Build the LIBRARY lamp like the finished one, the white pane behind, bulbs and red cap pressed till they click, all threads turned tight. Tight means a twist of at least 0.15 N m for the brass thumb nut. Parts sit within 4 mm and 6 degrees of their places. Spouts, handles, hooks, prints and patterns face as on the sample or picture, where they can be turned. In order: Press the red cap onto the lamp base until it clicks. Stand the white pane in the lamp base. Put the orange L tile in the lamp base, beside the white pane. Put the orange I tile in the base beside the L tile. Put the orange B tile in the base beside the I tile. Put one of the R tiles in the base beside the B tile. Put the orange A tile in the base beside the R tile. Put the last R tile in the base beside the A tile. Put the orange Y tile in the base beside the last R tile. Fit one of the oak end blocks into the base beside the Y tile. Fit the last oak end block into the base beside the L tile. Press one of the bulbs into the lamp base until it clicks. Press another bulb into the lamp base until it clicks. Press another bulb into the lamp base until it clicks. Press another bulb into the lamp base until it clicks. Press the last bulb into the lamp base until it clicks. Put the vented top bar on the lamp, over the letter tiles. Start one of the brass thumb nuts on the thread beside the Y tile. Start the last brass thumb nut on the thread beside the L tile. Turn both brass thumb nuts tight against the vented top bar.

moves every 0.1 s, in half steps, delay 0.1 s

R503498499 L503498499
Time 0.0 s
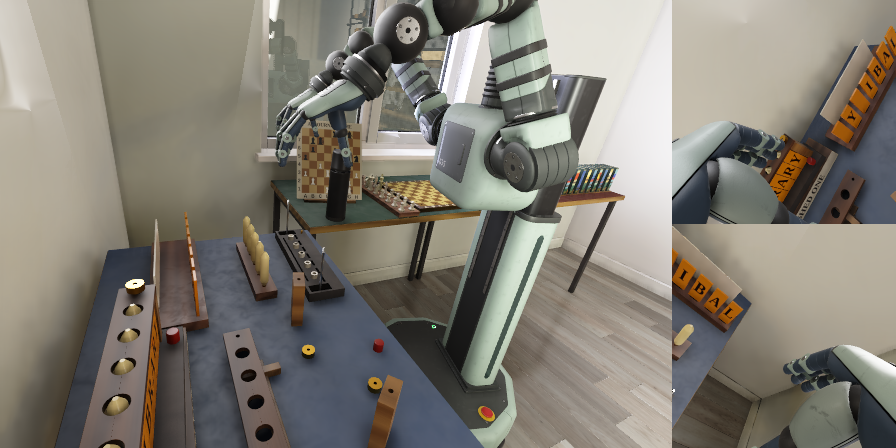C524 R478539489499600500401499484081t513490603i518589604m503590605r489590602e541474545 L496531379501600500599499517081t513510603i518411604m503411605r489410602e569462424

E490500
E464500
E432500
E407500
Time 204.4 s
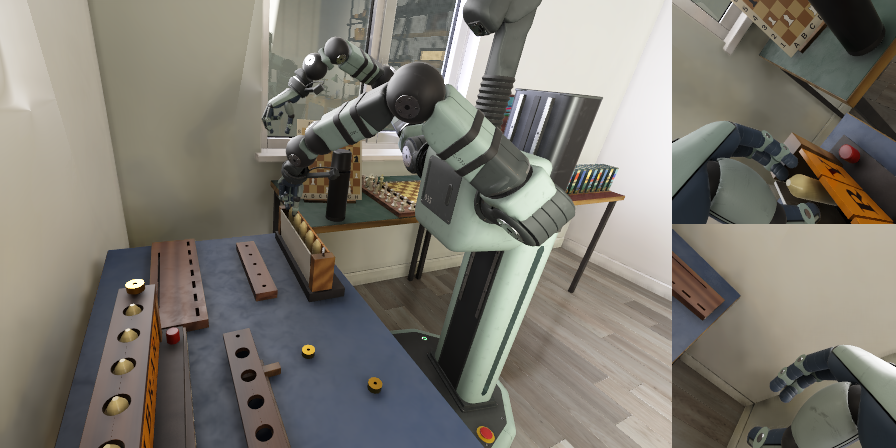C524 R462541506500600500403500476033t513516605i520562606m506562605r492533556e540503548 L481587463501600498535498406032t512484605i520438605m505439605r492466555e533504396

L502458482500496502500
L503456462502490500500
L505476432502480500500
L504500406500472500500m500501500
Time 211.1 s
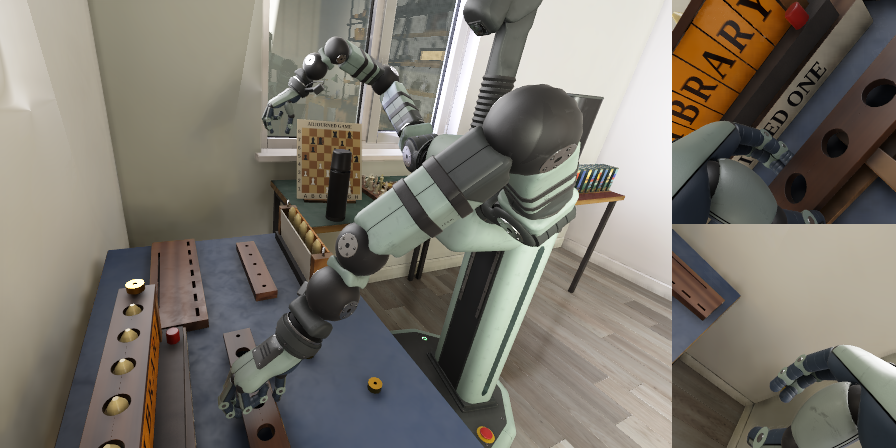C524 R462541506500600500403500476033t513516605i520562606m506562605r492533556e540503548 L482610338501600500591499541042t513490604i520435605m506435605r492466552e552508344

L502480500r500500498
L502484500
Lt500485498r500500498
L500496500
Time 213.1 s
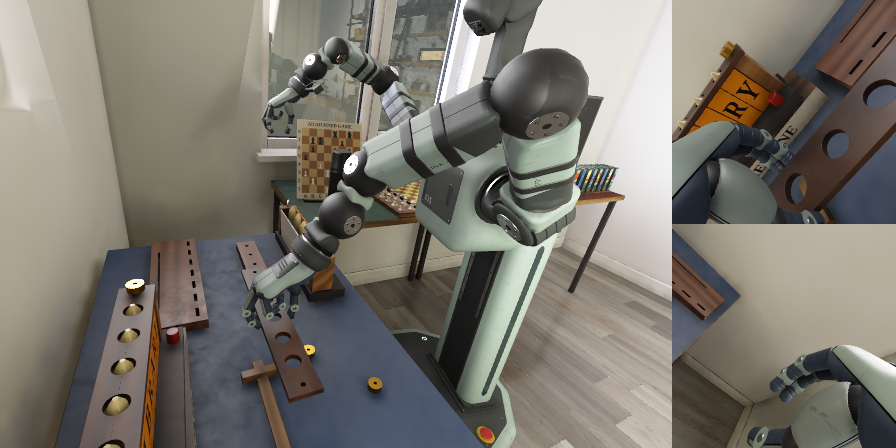C524 R462541506500600500403500476033t513516605i520562606m506562605r492533556e540503548 L484592366500600500592500540042t512490604i520435605m506436605r492464547e554499352

L508470608
L508472608500502498500
L509472606e483484572
L507472606502502500500
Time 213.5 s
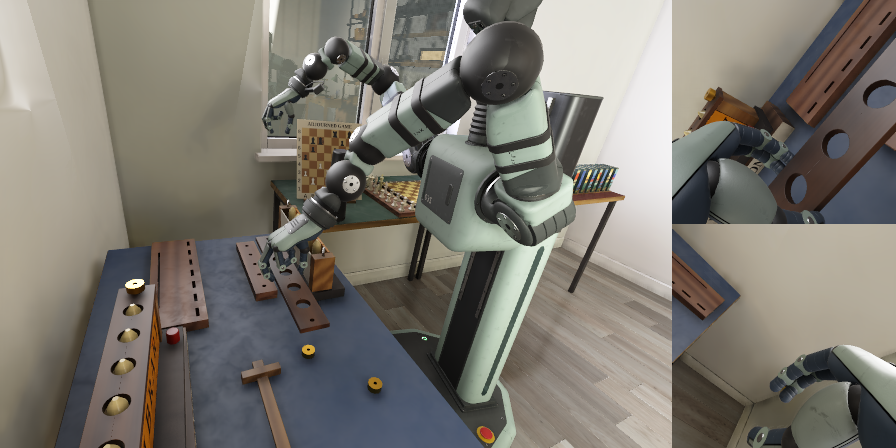C524 R462541506500600500403500476033t513516605i520562606m506562605r492533556e540503548 L486586389501600499592499539042t512490604i520435605m506436605r492464547e549492369

L507472606
L509474606500502500500
L510476608
L509476606500502500500e492502576
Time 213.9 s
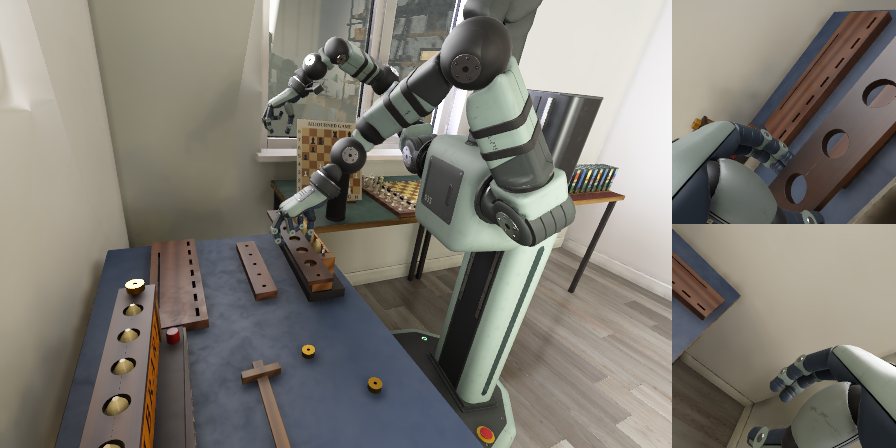C524 R462541506500600500403500476033t513516605i520562606m506562605r492533556e540503548 L487581409501600499592499538042t512490604i520435605m506436605r492464547e547489385

L507480604e491510569
L508488594502502500500e493512568
L508496580e496514562
L504510545e489516539
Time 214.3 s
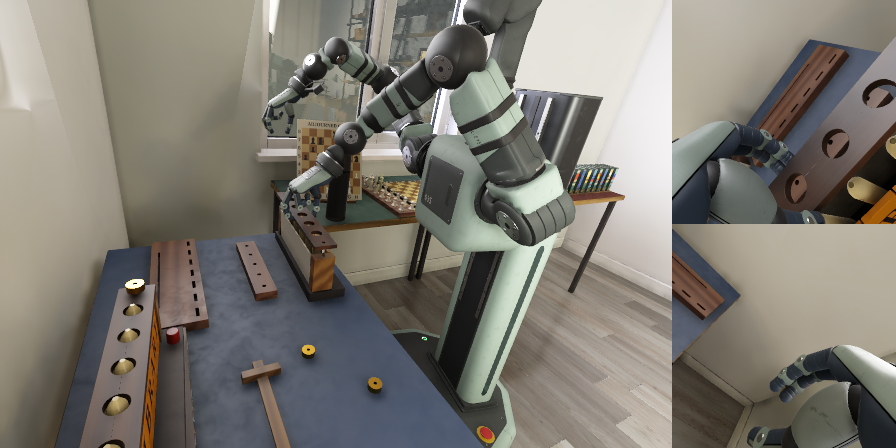C524 R462542506500600500403500476033t513516605i520562606m506562605r492533556e540503548 L488577432501600499593499537042t512490604i520435605m506436605r492464547e546490401

L502522514e480520514
L502516498e484514500
hold
L502498498
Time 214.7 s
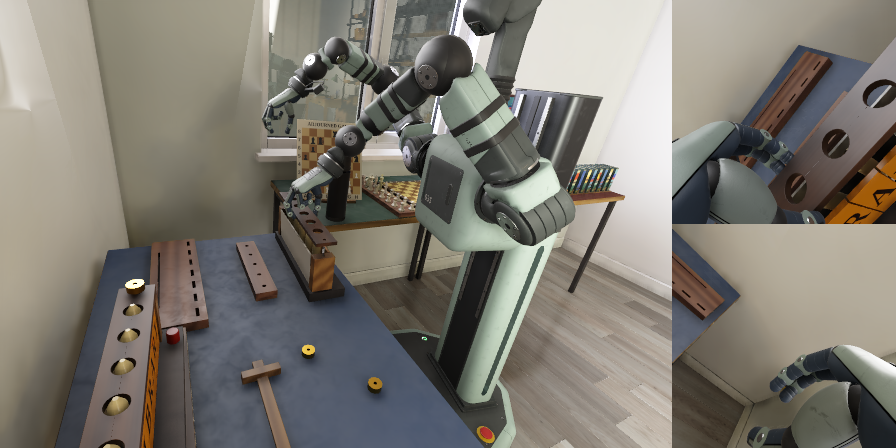C524 R462542506500600500403500476033t513516605i520562606m506562605r492533556e540503548 L489580441501600499593499537042t512490604i520435605m506436605r492464547e544493406

hold
hold
hold
L502498496
L502498496
